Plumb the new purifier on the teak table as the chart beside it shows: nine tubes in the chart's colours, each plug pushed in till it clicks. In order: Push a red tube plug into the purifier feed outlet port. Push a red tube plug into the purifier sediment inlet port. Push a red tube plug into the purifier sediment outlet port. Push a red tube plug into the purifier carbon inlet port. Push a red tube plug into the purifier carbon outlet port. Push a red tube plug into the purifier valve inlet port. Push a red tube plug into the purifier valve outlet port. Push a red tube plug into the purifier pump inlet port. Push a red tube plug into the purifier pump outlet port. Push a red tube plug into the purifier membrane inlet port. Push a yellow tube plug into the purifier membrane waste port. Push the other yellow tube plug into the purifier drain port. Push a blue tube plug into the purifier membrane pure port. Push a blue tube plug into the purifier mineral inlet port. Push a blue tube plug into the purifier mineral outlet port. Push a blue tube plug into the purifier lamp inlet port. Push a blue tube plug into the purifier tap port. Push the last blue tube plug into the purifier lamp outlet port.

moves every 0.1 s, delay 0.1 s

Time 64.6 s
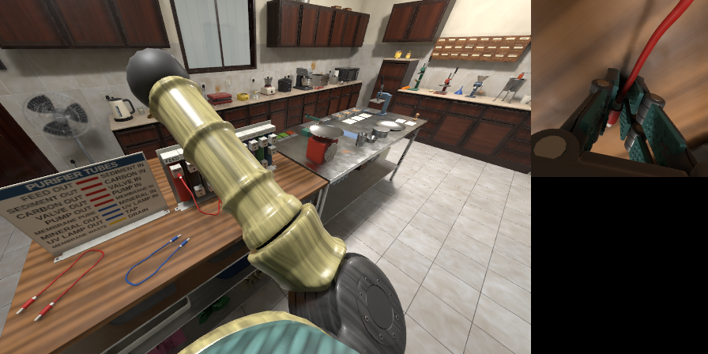C536 R477666427500600500402500521013e446517355 E446536

hold
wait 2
R500489500500496500500
R500477500501490499500
R499464500503485499500e505475482
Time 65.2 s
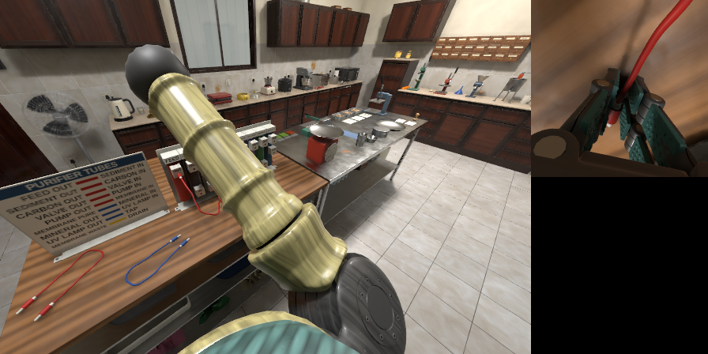C536 R477662427500600501401500514013e447513352 E446536

R499454500503481500500e508468477
R499444501503477500500e514461474
R499438502504474500500e520457471
R499436502504473501500e525456470
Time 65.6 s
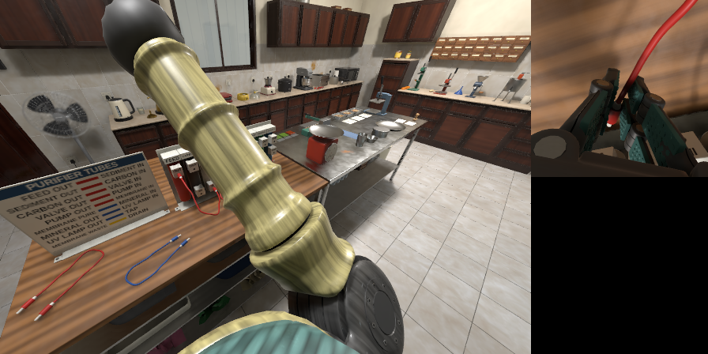C536 R476638428499600507402500480013e454496341 E446536

R497436501504473501500e528458470
R491437497504475501500e527460467
R483440491504478502500e523465463
R471450482504484503500e513472457
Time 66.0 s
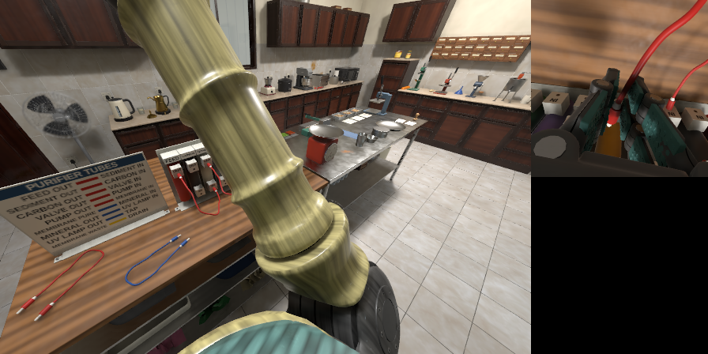C536 R472611427492599512417500445013e466478326 E446536

R460459474505490504500e503479452
R453469469505496504500e494486449
R450477467504499504500e489492450
R448486466504500504500
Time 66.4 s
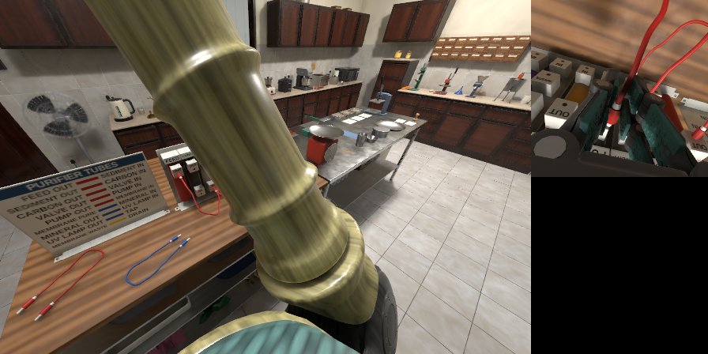C536 R453596414486597519422501437013e464471304 E446536

R449496466504500504500e501493466
R458518473503500504500e505495490
R471539482502500503500e499502511
R483553492501500502500e498507529
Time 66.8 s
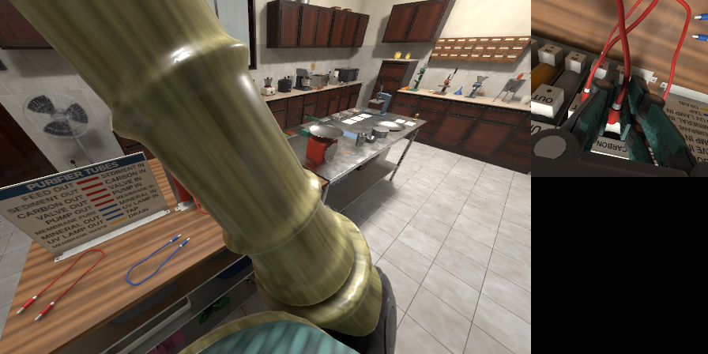C536 R434602402482595524422501437013e462471297 E446536

R492555498e500509541
R497554500500500501500e504510548
R499552501e506512552
R500553501e509515555
